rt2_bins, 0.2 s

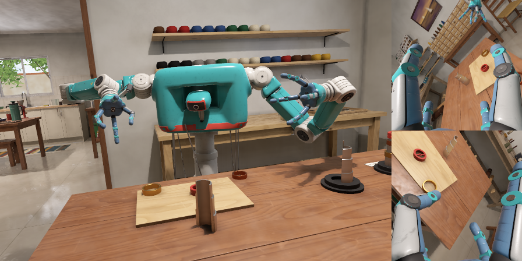R 458 -245 216, 70 41 -58, 51 -86 1, 69, tips 0 -42 123, 96 0 109, 0 41 123, -94 0 111. L 421 294 258, 39 -92 -7, -92 -38 -10, 126, tips 0 73 123, 73 0 123, 0 -73 123, -73 0 123. Base. Camera 1198 83 319, -98 -10 -18, -9 99 -7

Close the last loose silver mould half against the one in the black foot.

0 128 128 128 128 128 128 114 128 128 128 128 128 128 128 128 128 128 128 128 128 128 128 128 128 128 0 128 128 128 128 128 128 128 128 128 128 128 128 128 132 106
